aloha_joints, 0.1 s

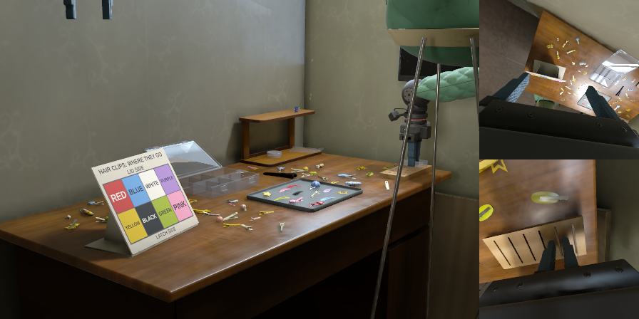R joints -38 45 29 91 55 -75 -7, 312 -837 31, 0 0 -100, -22 -98 0, 16. L joints 87 24 -87 87 -93 91 -117, 849 -6 470, 0 0 -100, 0 -100 0, 110. Torso joints 904. Base. Camera -112 1153 450, 45 -87 -20, -89 -46 0
[1.511, 0.413, -1.520, 1.511, -1.631, 1.590, -2.045, 1.00, -0.664, 0.791, 0.509, 1.583, 0.953, -1.301, -0.128, 0.14, 0.904, 0.000, 0.000, 0.000]

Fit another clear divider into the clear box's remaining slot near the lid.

[1.511, 0.413, -1.520, 1.511, -1.631, 1.590, -2.045, 1.00, -0.663, 0.792, 0.508, 1.581, 0.954, -1.302, -0.128, 0.00, 0.904, 0.000, 0.000, 0.000]
